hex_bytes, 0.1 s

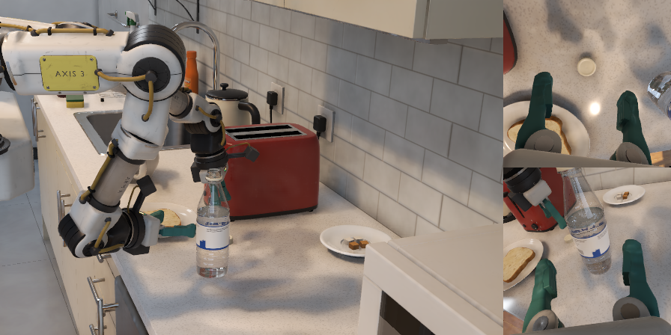R -124 494 1144, 66 21 72, 74 0 -68, 72. L -45 536 1357, 22 98 3, -13 6 -99, 70. Camera 627, 1 32 95, 100 -4 0

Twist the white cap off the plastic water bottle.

8008008008008008000007F580278082D87B80106E
